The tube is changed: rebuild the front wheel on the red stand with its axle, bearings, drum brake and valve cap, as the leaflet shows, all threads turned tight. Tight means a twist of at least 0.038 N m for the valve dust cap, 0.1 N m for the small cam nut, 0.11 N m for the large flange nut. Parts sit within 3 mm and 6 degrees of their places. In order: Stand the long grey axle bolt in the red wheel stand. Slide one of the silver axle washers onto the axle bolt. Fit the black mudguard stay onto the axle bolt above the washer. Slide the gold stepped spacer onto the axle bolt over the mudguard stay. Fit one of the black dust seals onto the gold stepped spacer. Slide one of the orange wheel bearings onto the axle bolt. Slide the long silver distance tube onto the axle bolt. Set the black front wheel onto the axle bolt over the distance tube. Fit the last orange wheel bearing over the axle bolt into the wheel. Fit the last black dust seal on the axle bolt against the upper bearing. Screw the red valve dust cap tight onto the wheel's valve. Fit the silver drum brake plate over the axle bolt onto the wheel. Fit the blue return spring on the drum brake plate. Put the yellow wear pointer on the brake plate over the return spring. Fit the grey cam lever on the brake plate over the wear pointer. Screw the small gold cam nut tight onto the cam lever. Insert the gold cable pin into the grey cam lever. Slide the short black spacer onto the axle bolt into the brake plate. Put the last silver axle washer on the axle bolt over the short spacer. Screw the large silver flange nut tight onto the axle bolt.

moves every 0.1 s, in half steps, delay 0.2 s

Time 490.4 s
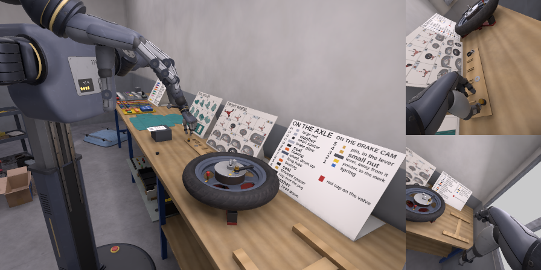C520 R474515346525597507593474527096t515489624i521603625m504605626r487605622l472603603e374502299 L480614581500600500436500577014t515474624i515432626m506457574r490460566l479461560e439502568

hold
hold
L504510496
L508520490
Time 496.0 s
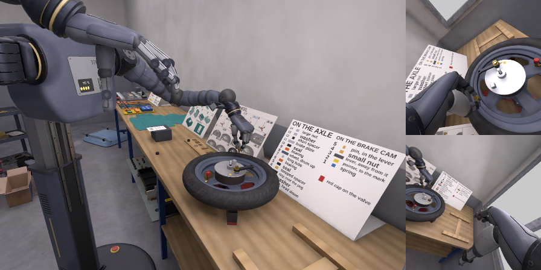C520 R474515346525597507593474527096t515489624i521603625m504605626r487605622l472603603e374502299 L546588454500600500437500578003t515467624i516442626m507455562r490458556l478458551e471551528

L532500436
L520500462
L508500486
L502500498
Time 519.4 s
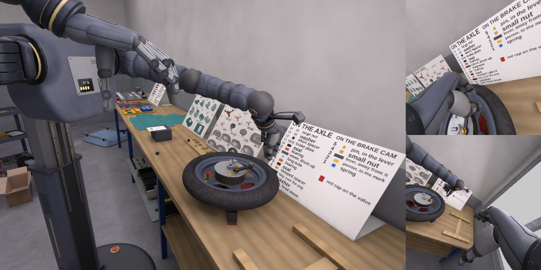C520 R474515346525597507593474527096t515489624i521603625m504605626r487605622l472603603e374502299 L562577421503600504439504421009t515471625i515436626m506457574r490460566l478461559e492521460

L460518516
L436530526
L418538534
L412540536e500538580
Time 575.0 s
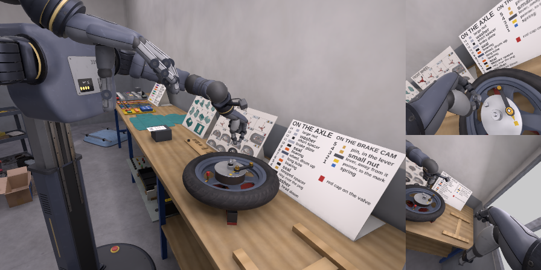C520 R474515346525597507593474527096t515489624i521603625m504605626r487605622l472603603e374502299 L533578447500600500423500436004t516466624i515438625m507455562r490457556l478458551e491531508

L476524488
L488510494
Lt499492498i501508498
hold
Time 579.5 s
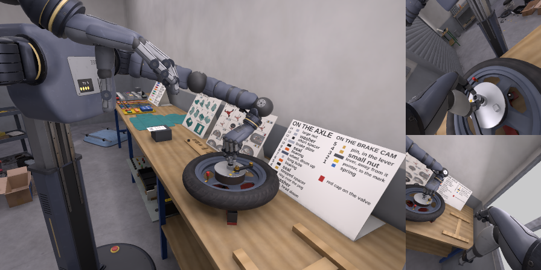C520 R474515346525597507593474528096t515489624i521603625m504605626r487605622l472603603e374502299 L530589440496600498592505540007t515468624i515437625m507455563r490457556l478458551e496525493

Li500499500
L500500500500500500500t500502500m500500501r500500501l500500501
L500500502500498500500m500501504r500502502l500502502
L502500502500466500500t500502500m500501505r500502504l500502504
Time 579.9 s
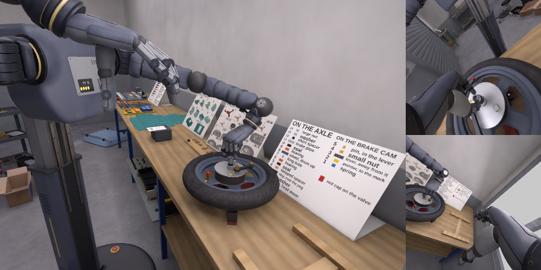C520 R474515346525597507593474527096t515489624i521603625m504605626r487605622l472603603e374502299 L530589440496600499592504539010t515469624i515435625m507455563r490457556l478458551e496525493

L502500502498422500500m500502504r500501504l500500503e488504592
L500498502498396500500t500501500m500502504r500501503l501500503
L498498504498390500500m500501504r500500502
L498498504498394500500m499500502r500500502l500500502
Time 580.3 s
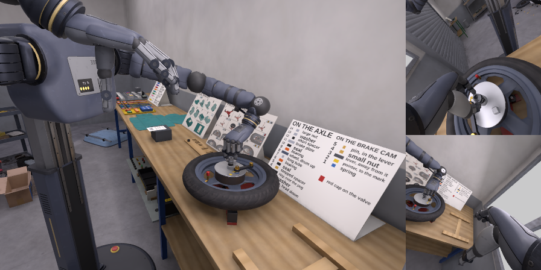C520 R474515346525597507593474527096t515489624i521603625m504605626r487605622l472603603e374502299 L530589440497600498571503570011t515472624i515434625m507457568r490459560l478460555e493526509

L498498500498400500500m499500502r500500502l500500502e470468588
L498498498498412500500m500500502r500500502e484440562
L498498498498430500500r500500502l500500502
L498500500498444500500m500499501r500500502e496462520
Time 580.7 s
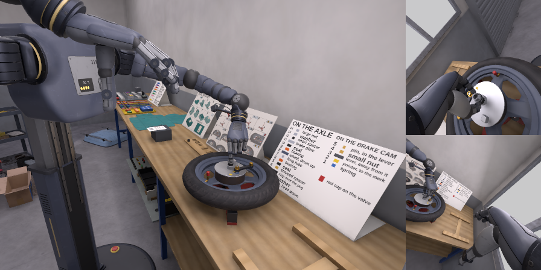C520 R474515346525597507593474527096t515489624i521603625m504605626r487605622l472603603e374502299 L530589441500600497502503600011t515472624i516434625m506458572r490459563l478460557e487519528

L498500502498450498500m500499501r500500502
L498498502498450498500l501501501
L496500498500448500500m500499501
L498500498500446502500
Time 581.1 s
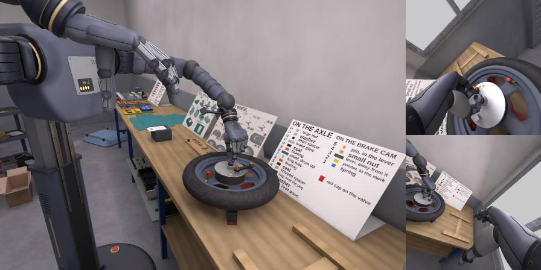C520 R474515346525597507593474527096t515489624i521603625m504605626r487605622l472603603e374502299 L530589441502600496460504592011t515472624i516434625m507457573r490459565l478460559e486513531

L500500498500446500500
L502500500500444500500
L502500500500428500500e506530480
L500500500500408498500
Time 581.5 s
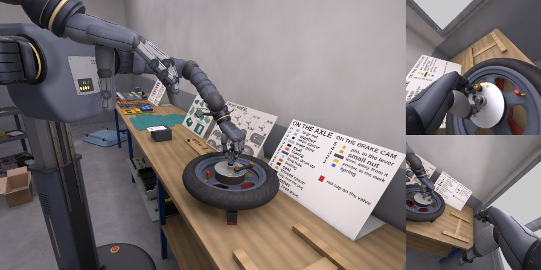C520 R474515346525597507593474527096t515489624i521603625m504605626r487605622l472603603e374502299 L530589441503600497424504565011t515472624i516434625m507456574r490459566l479461559e485518531

L500498498500396498500e526536432
L500498496500390500500
L500500496502388500500
L498502498502390500500t500499500e522536396
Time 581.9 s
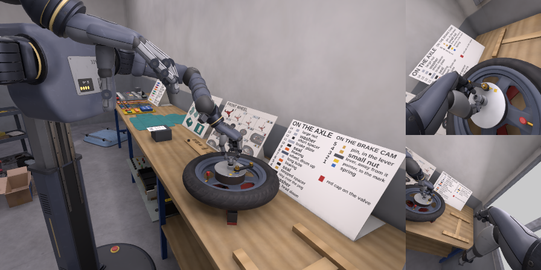C520 R474515346525597507593474528096t515489624i521603625m504605626r487605622l472603603e374502299 L530589441505600499400505506011t515472624i516434625m507456574r490459566l479461559e490525519

L498500500502424500500t500495500i500504500
L498500500502470502500
L498502502502496502500t500496500i500504500
L500500502502504500500t500502500i500505500
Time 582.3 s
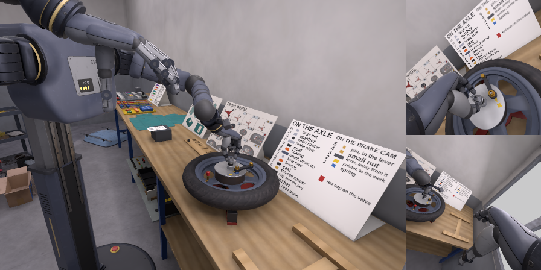C520 R474515346525597507593474527096t515489624i521603625m504605626r487605622l472603603e374502299 L530589440504600502417505444008t515469624i516436625m507456574r490459566l479461559e493531504

L500500500500536500500i500503500
L500502500500580502500t500493498i501505498
L500500502500606500500t501485496i502512496m500500497r500500497l500500497e480462596
L498498504500612500500t501479493i503518493
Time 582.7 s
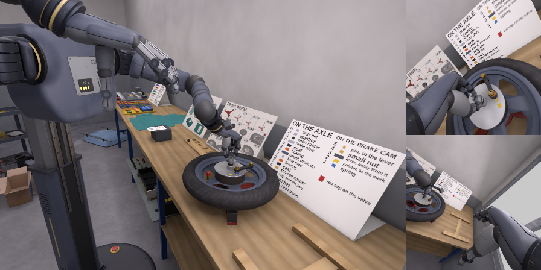C520 R474515346525597507593474527096t515489624i521603625m504605626r487605622l472603603e374502299 L530589440504600502408504461007t515470624i515440626m507456574r490459566l479461559e492528512

L498498504500610500500i503518493m500500497r500500497l501500497
L500500502498608500500i503519493m500500497r500500497l501499498e476458566
L500500500498592500500m500500497l501499498e490446540
L502498502498568500500m500500497r500500497l500500498
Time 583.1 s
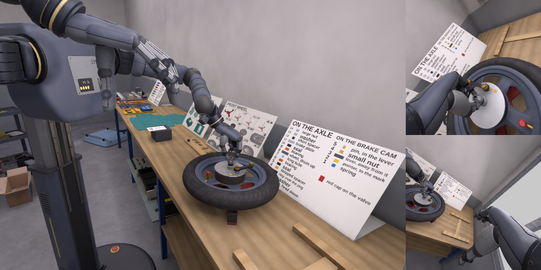C520 R474515346525597507593474527096t515489624i521603625m504605626r487605622l472603603e374502299 L530589441504600499409504541003t516467624i516440625m507456571r490460562l479461556e486520529

L502498502498554502500i504519492m500500497l500500498
L500498502498550502500m500500497r500499497l500500498
L502498502498548500500
L502498500500548500500m500500497r500499498l500499498
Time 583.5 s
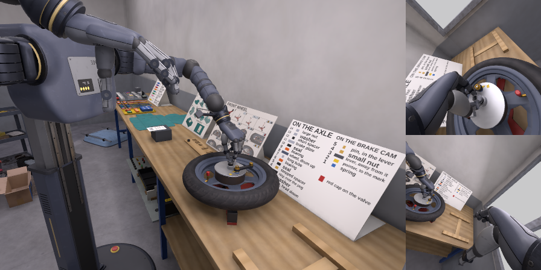C520 R474515346525597507593474527096t515489624i521603625m504605626r487605622l472603603e374502299 L530589441502600497445504583003t515467624i518440625m507456566r490459559l479460553e487511531

L502498500500548500500
L502498500500546500500t503481494m500499498r499499499e496538498
L500498500500546500500e494554496
L500498500498552500500e498558484
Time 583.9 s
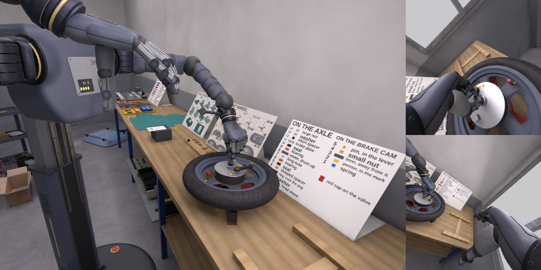C520 R474515346525597507593474527096t515489624i521603625m504605626r487605622l472603603e374502299 L530589441501600496477504597004t514467624i519441625m507456564r490458557l478459551e487513529

L502500500500572500500e508556460
L502500500500590500500t504481493r500499499l500499499
L500500498500602500500
L500500498500608500500
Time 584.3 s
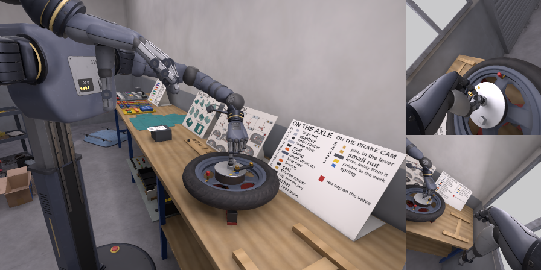C520 R474515346525597507593474528096t515489624i521603625m504605626r487605622l472603603e374502299 L530589441499600496520504598004t515466624i519441625m507455563r490458557l478459551e489525521

L500500498502612500500e536492368
L500500500502610500500t503484495i500516494
L500498500502576500500t501493498i499507498e516482400
L502498500504534498500t500501500i501500500
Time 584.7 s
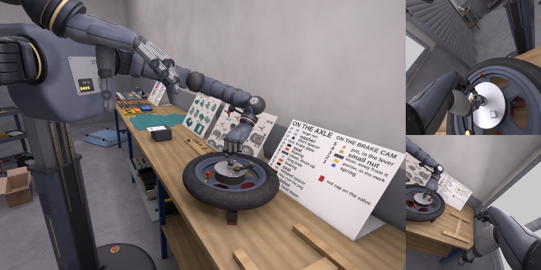C520 R474515346525597507593474527096t515489624i521603625m504605626r487605622l472603603e374502299 L530589440496600496585505553004t516467624i518440625m507455563r490457556l478458550e496525495

L502498502504512498500t499502500i501498500
Lt499503500i501498500
Lt499503500i501497500
hold
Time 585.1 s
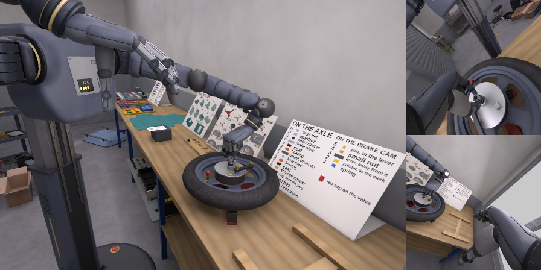C520 R474515346525597507593474528096t515489624i521603625m504605626r487605622l472603603e374502299 L530589440495600498595505529008t516469624i518438626m507455563r490457556l478458550e497523489

hold
Li499499500m500501504r500501502l500501501
L500500502500498500500t499501500i497499500m500500506r500502506l501502505
L500502502500462498500m500500506r500501505l500502504
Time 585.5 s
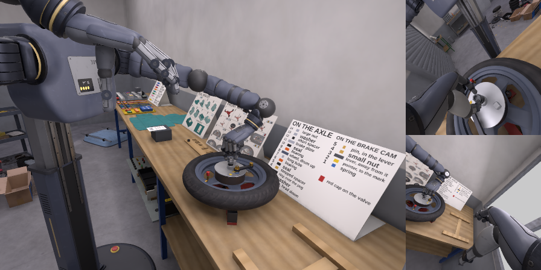C520 R474515346525597507593474527096t515489624i521603625m504605626r487605622l472603603e374502299 L530589440495600499595505529011t516471624i519435626m507455563r490457556l478458550e497523489

L498502502500416498500m500500506r500501503l501501505
L498500504498392500500i499500500m500500502r500500502l500500503e476504636
L498498504498386500500m499500502r500500502l500500503
L498498504498390500500m499500502r500500502l500500502
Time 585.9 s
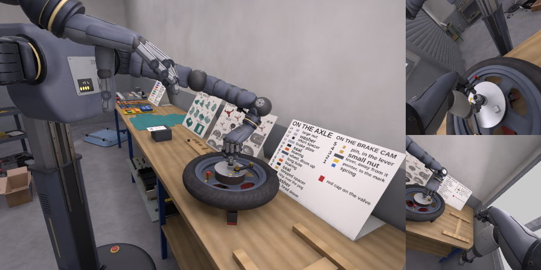C520 R474516346525597507593474527096t515489624i521603625m504605626r487605622l472603603e374502299 L530590440497600498576503565012t515472624i516434626m507456571r490459561l478460556e494524507

L498498500498394500500m500501503r500500502e464476598
L498498498498408500500r500500502l501500501
L498498500498430498500r500500502
L500500500498446498500e492472524
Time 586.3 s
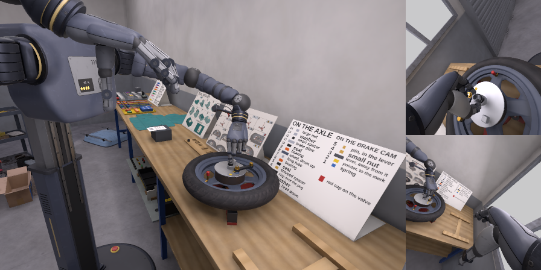C520 R474515346525597507593474528096t515489624i521603625m504605626r487605622l472603603e374502299 L530589441500600497506503600012t515472624i516434626m506456574r490459564l478460558e487520527

L500500500498450500500r500501501l500501501
L500500502500450500500e502468506
L498500500500450500500
L498498498498448500500
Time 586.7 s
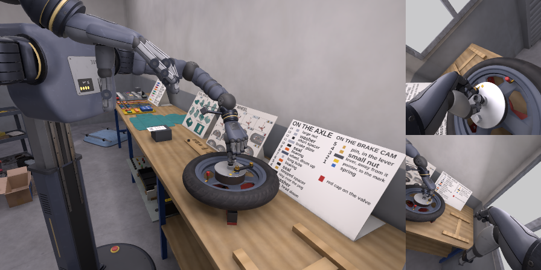C520 R474515346525597507593474527096t515489624i521603625m504605626r487605622l472603603e374502299 L530589441502600497464504593012t515472624i516434626m507457574r490460566l479461560e486514531

L498500500500448500500
L500500502500448500500
L500500500500434500500
L502500498500414500500e512534466
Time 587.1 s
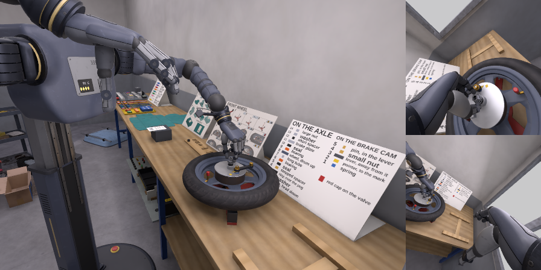C520 R474515346525597507593474527096t515489624i521603625m504605626r487605622l472603603e374502299 L529589441503600497432504573012t515472624i516434626m507457574r490460566l478461560e485516532

L502498496500400498500
L500498496500392498500
L498502498502388500500e528540408
L500502500502386502500
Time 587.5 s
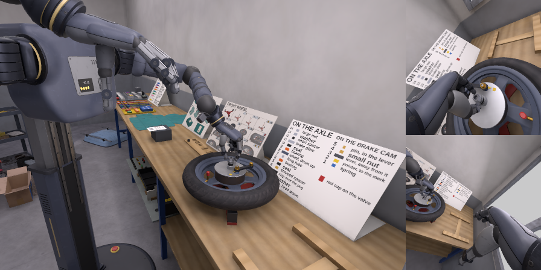C520 R474515346525597507593474527096t515489624i521603625m504605626r487605622l472603603e374502299 L530589441504600499400504506012t515472624i516434626m507457574r490460566l478461560e489525521

L498500498502408500500t500495500i500506500
L496500498502454500500e508510452
L498500500502490502500t500495500i500507500
L500500502502502502500t500495500i500501499
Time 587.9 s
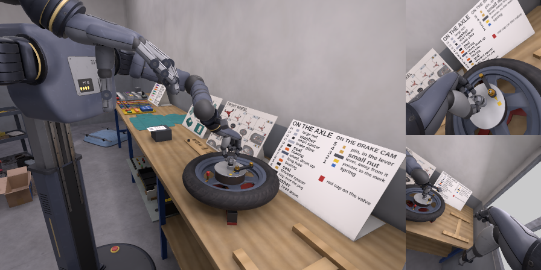C520 R474515346525597507593474527096t515489624i521603625m504605626r487605622l472603603e374502299 L530589440504600501415504447008t515470624i515437626m507457574r490460566l478461560e492531505

L500500502502526500500t500494498i501508497m500500499l501500499
L500502502500568500500t501487495i502515494m500500497r500500497l501500497
L500502502500600500500t502481493i504522492
L498500502500612500500t501481493i503520492m500500497r500500497l501500497e476460596
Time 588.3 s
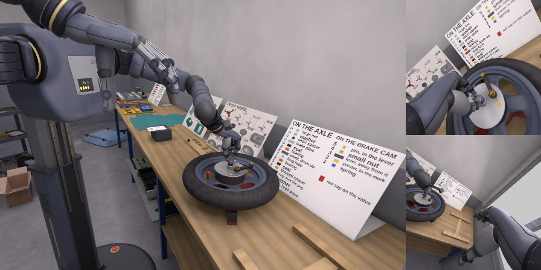C520 R474515346525597507593474527096t515489624i521603625m504605626r487605622l472603603e374502299 L530589440504600502409504459004t515467624i515439625m507457574r490460566l479461559e492529511

L498500504500612502500i503519493m500500497r500500497l501499497
L500500502498608502500m500500497
L500500500498598500500m500500497r500500497l500500498e486448546
L500500502498576500500m500500497r500499497l500500498
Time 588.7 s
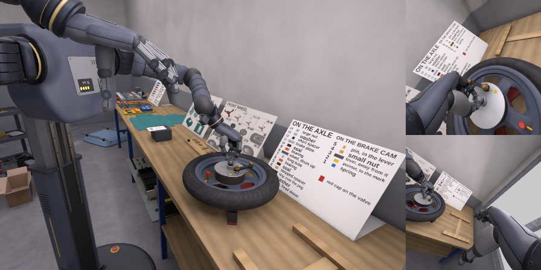C520 R474515346525597507593474527096t515489624i521603625m504605626r487605622l472603603e374502299 L530589441503600500408503539003t516467624i516441625m507456570r490460561l479461555e486520528

L500500502498556500500
L500500502498548500500m500500497r500499498l500499498
L502500502500548502500
L502500502500548502500i504520492m500500497r500499498
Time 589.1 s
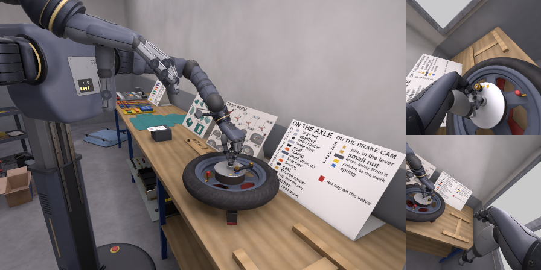C520 R474515346525597507593474527096t515489624i521603625m504605626r487605622l472603603e374502299 L530589441503600497444504583003t516466624i516440625m507456566r490459558l479460553e487512531

L502500500500546500500
L502500500500548500500t500482494m500499498r499499499l500499499e498532496
L500500500500548500500e496550494
L500500500498550500500e496554488
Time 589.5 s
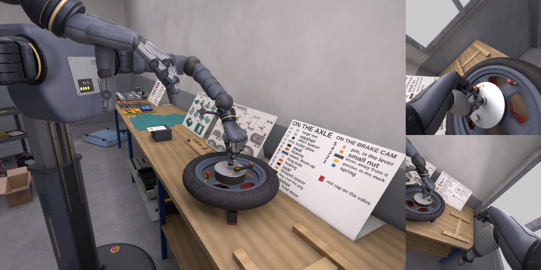C520 R474515346525597507593474527096t515489624i521603625m504605626r487605622l472603603e374502299 L530589441501600497477503597003t516467624i518441626m507456563r490458556l479459551e488513529

L500500500500568500500t502482493r500499499l500499500e504560466
L500500500500588500500
L502500500500602500500
L502500498500610500500
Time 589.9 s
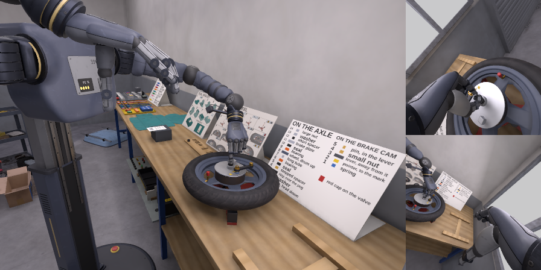C520 R474515346525597507593474528096t515489624i521603625m504605626r487605622l472603603e374502299 L530589441499600496518504598004t515467624i518441626m507455562r490458556l478458551e489525522

L500500498500612500500e536494370
L500500498502612498500t502483494
L500498500502586498500t501492498i500509497e516478396
L500498500504542500500t499500500i500499500
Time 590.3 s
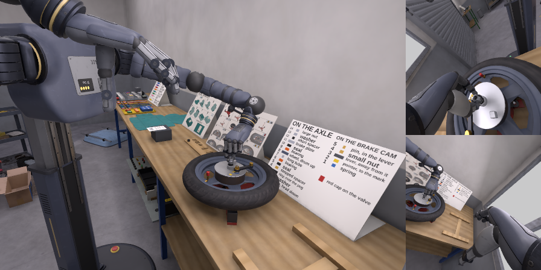C520 R474515346525597507593474527096t515489624i521603625m504605626r487605622l472603603e374502299 L530590440496600496584505554004t515467624i518441626m507455562r490457556l478458551e496525496

L502500502504512498500t499501500i500498500
L502500504502504498500t499502500i500497500
Lt499503500i500497500
Lt500503500
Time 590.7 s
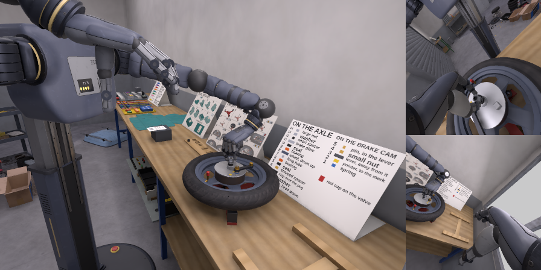C520 R474515346525597507593474527096t515489624i521603625m504605626r487605622l472603603e374502299 L530589440496600498596505527007t515469624i518438626m507455562r490457556l478458551e497523488

Lt500501500i500497500m500501502r500501501l500501501
Lt500501500i498498500m500501506r500503503l500500503
Lm500501508r500502506l500501504
L500500500500472500500m500501507r500501504l501502506
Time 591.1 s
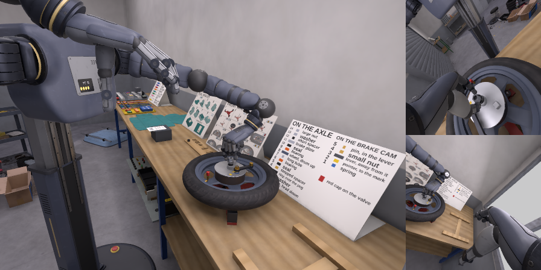C520 R474515346525597507593474527096t515489624i521603625m504605626r487605622l472603603e374502299 L530589440496600499596504527011t515471624i518435626m507456564r490458556l478458552e497523488

L500500500500430500500i499500500m500500502r500500503
L500500504500402500500m499500502r500499504l500500502
L500498506500392500500m499500502l500500502e472500630
L500496504498392500500r500500502
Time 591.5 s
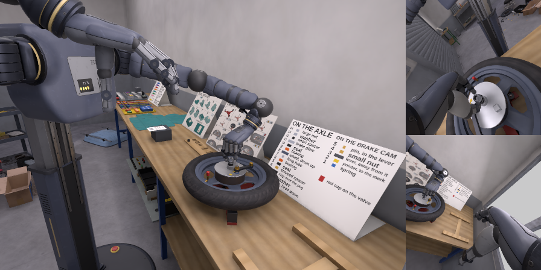C520 R474515346525597507593474527096t515489624i521603625m504605626r487605622l472603603e374502299 L530590440497600498576504565011t515472624i516434626m507457571r490460563l478460558e495525503

L498498502498392500500m500500502r500500502
L498498498498404498500e468476584
L498498498498422498500m500499501r500500501l501501500
L500498500498434500500e488464536
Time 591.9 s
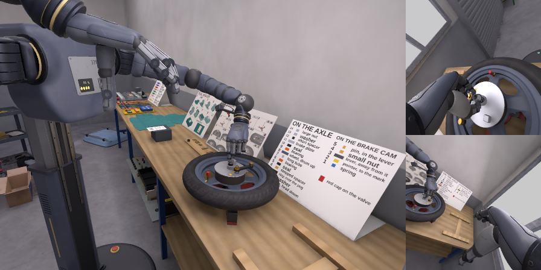C520 R474515346525597507593474528096t515489624i521603625m504605626r487605622l472603603e374502299 L530589441499600497516503599011t515472624i516434626m506457573r490459565l478460559e488522525

L498502502498440500500
L498500500498444500500
L496500500498444500500e490508514
L498498500500444500500e484536514
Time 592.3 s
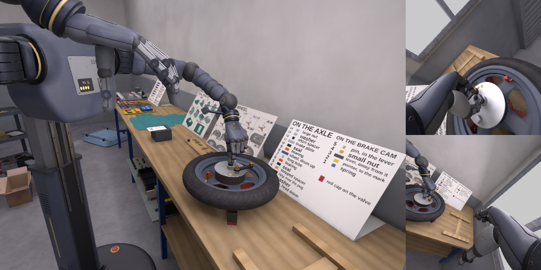C520 R474515346525597507593474527096t515489624i521603625m504605626r487605622l472603603e374502299 L530590441501600496463504593012t515472624i516434626m506456574r490460566l479461559e486515531

L500500500500440500500e484552506
L502500500500428500500
L502500500500416498500
L502498498502406498500
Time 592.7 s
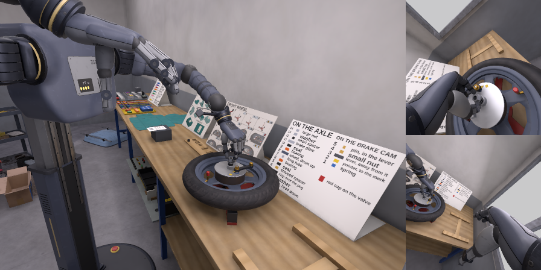C520 R474515346525597507593474527096t515489624i521603625m504605626r487605622l472603603e374502299 L529589441502600497430504571012t515472624i516434626m506456574r490460566l479461559e483524532

L500500498502396500500
L500500498500392500500
L500500498502396500500t500498501i500504500
L498502498504430500500t500496501i500506500
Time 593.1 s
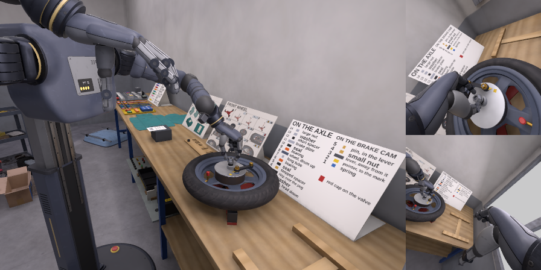C520 R474515346525597507593474527096t515489624i521603625m504605626r487605622l472603603e374502299 L530589441504600499400504496012t515472624i516434626m506456574r490460566l479461559e486534520

L498502500t500495500i500506500
L500500502502498500500t500494500i500507500
L498500502500506500500t500497499i500504499e504490504
L498500502500540500500t501489497i502511496m500500499r500500498l500500499e496478538
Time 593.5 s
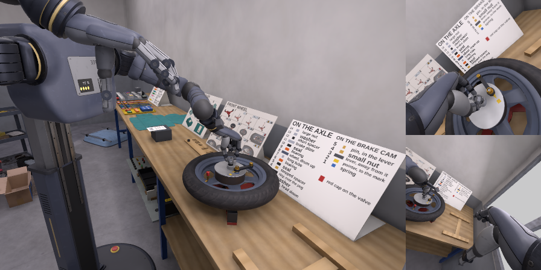C520 R474515346525597507593474527096t515489624i521603625m504605626r487605622l472603603e374502299 L530589440504600501406504466006t515469625i515439626m506456574r490460566l479461559e488538511

L500502500502584502500t501482494i503517493m500500497r500500497l500500497
L500500502500608500500t501479492i504520491r500500497l501500497
L498500504498612500500m500500497r500500497l501499497e476452584
L500500502498600500500t501479493i503521492m500500497r500500497
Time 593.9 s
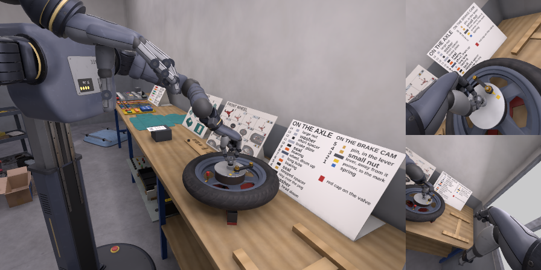C520 R474515346525597507593474527096t515489624i521603625m504605626r487605622l472603603e374502299 L530589440504600501400504508004t516467625i516441626m506456572r490460564l479461557e485532524

L502500500498584500500t501480493m500500497r500500497l500500498e496450534
L500500500500574500500m500500497r500500497l500500498
L500500502500568500500
L502500502498562500500m500500497r500499497l500499498
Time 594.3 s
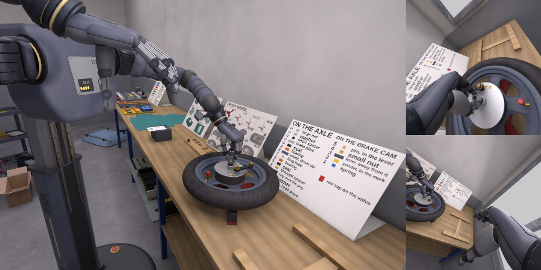C520 R474515346525597507593474527096t515489624i521603625m504605626r487605622l472603603e374502299 L529590440503600498434503575003t516466624i515440626m506456568r490460560l479461554e484522532

L504500502498558500500
L502500502500556502500m500500497
L502500500500560500500m500500497r499499499l500499499
L502500498498568500500e514518468
